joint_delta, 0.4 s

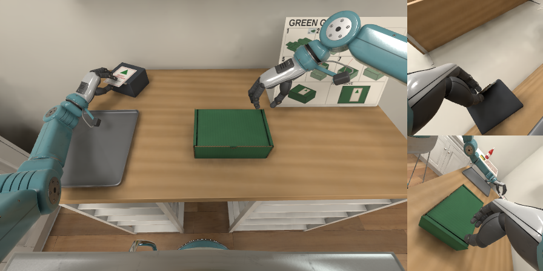R joints 85 46 -79 84 111 -69 -55, 510 -184 137, 0 0 -100, 4 100 0, 30, tips 15 24 125, 21 69 125, 4 70 125. L joints 41 22 4 44 124 -44 -109, 692 349 79, 80 -34 -50, -46 19 -87, 7, tips 16 -36 125, 21 -57 126, 4 -59 125. Torso joints 344. Base. Head 0 54. Camera 128 0 510, 58 0 -81, 0 -100 0

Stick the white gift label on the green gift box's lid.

R500499500499500500499499i500500500m500499500 L501500500498500499499493t500498499i500505499m500508500
